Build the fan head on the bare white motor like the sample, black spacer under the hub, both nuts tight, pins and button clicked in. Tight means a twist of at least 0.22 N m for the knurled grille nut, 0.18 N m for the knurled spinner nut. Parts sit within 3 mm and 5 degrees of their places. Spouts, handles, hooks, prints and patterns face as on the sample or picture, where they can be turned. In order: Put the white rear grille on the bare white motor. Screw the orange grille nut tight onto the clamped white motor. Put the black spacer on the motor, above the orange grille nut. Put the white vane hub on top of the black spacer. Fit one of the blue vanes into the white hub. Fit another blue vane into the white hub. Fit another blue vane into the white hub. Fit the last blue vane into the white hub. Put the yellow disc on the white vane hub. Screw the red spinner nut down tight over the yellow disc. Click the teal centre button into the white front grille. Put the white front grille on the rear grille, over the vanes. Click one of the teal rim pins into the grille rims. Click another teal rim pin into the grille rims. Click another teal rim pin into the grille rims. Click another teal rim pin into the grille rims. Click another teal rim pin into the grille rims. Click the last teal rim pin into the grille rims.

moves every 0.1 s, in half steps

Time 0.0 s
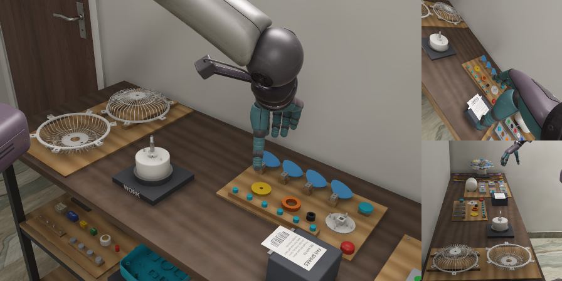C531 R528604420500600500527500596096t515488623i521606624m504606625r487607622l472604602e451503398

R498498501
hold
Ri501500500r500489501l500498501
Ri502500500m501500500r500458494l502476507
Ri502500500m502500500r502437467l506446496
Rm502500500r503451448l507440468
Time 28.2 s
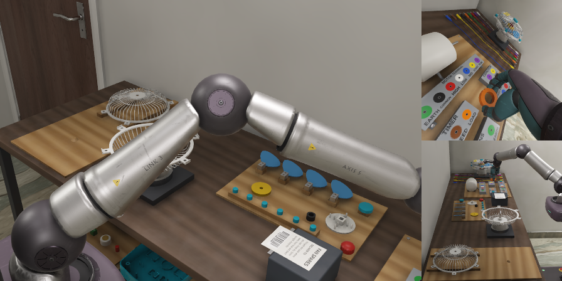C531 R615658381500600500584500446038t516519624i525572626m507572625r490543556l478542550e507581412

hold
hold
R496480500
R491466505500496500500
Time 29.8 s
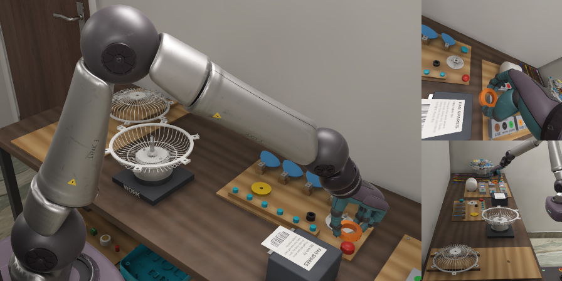C531 R570646418500600500588500547038t516519624i525572626m507572625r490543556l478542550e474550390

R394486590501412502500
R394488590501414502500
R396490589503414501500
R397492587503414501500
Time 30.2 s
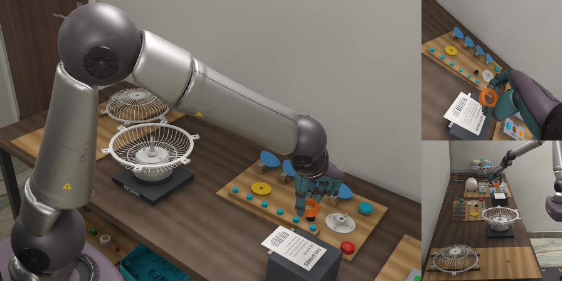C531 R553644433500600499555500584038t516519624i525572626m507572625r490543556l478542550e468548385

R399492586503412501500
R399492586501412502500
R399492586502414504500
R397492587502414504500
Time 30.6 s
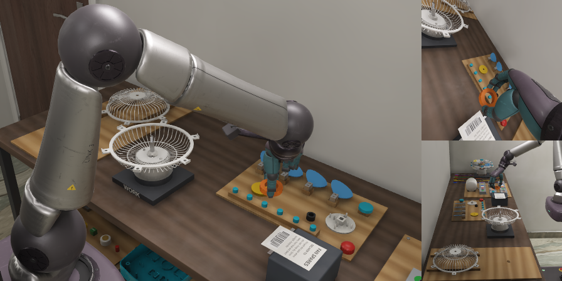C531 R535643447500600500508500600038t516519624i525572626m507572625r490543556l478542550e469548384

R397492587501414502500
R397494587501414502500
R396494589501414502500
R393496588501414502500
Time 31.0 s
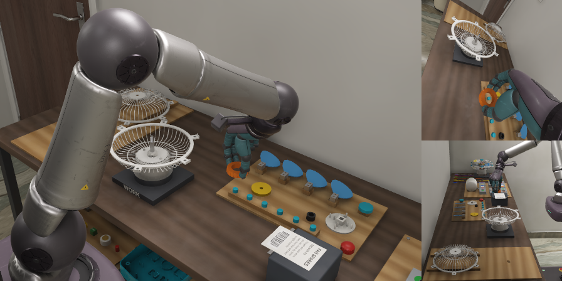C531 R518642462500600500459500591038t516519624i525572626m507572625r490543556l478542550e473550386

R393496591501414502500
R390496590501414502500
R391496592500416500500
R391498592500418500500
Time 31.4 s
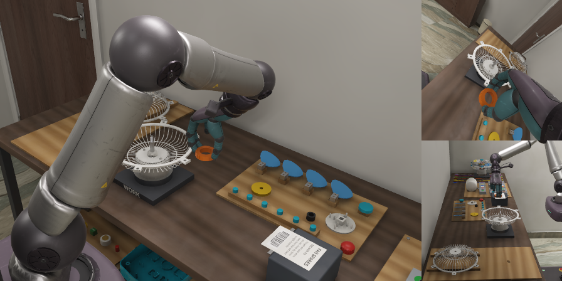C531 R500642477500600499420500560038t516519624i525572626m507572625r490543556l478542550e482554394

R389500593500422500500
R389500593501424502500
R388504591501428502500
R390508590501432502500
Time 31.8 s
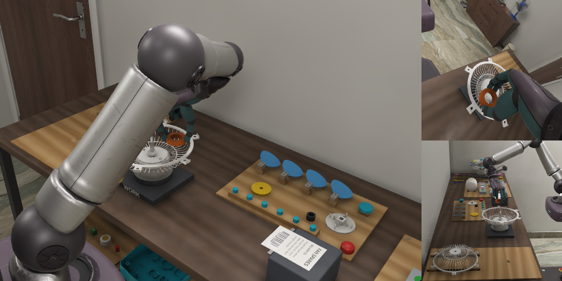C531 R484642491500600499403500526038t516519624i525572626m507572625r490543556l478542550e488560409

R396518585500436500500
R407532576502444499500
R437554551502462499500
R466570526
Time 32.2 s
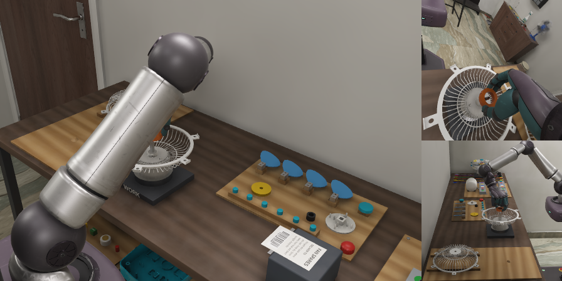C531 R467649505500600499400500491038t516519624i525572626m507572625r490543556l478542550e490569426

R489568506
R499554498t503523494i498489497m499490497
R501532497
hold
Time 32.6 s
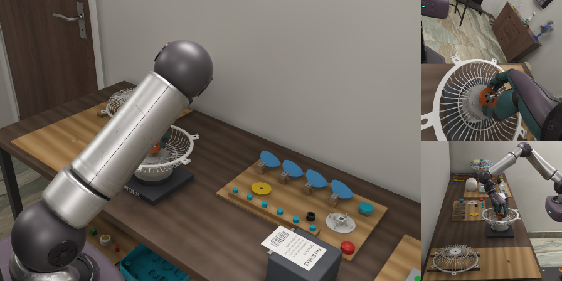C531 R466658505500600499401500490038t517519624i524572625m506572625r490543556l478542550e492574430

R501504497
hold
hold
Rt501522495
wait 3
R500498496t500522495
